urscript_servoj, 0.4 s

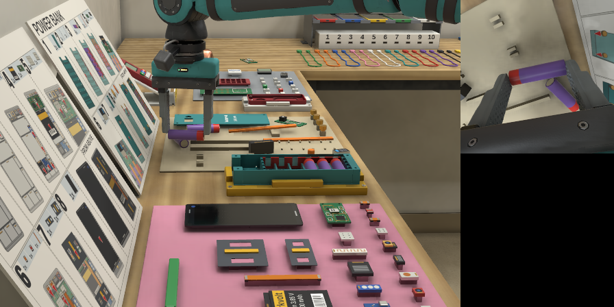R joints 20 31 66 0 83 67, 903 -309 876, 0 0 -100, 100 6 0, 64. Camera 606 818 1208, 18 -93 -31, -98 -19 1
servoj([0.3511, 0.5375, 1.1556, 0.0004, 1.4437, 1.1616])
rq_move(107)

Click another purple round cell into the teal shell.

servoj([0.3424, 0.4041, 1.2674, 0.0007, 1.4681, 0.6620])
rq_move(130)
